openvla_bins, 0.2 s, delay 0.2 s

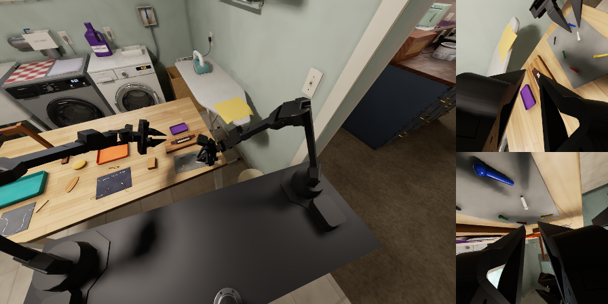R -159 33 810, -79 36 49, -1 80 -60, 18. L -305 -70 722, 66 -9 74, -27 90 35, 20. Camera 701, 0 -63 -78

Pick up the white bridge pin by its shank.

129 133 135 127 129 127 69 128 128 128 128 128 128 77
